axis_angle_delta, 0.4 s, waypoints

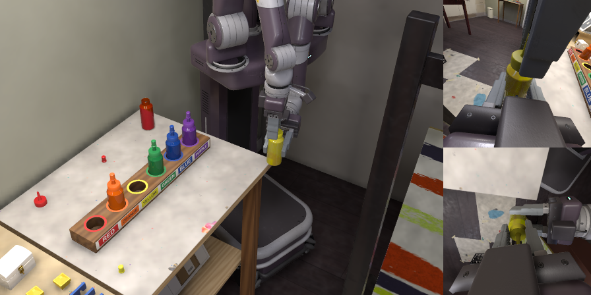R 340 -253 157, 0 -2 -100, -59 81 -2, 32. L 347 -251 95, 52 -81 -27, -84 -54 1, 41. Base. Camera 1146 -1083 997, -61 49 -62, 63 78 0

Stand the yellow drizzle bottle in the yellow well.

right position: 0.0 0.0 0.0; rotation: 0.03 -0.13 -0.99 3.1; gripper: 0.0
left position: 0.0 0.0 0.0; rotation: -0.12 0.07 -0.99 0.2; gripper: 3.6
base: 0.0 0.0 0.0
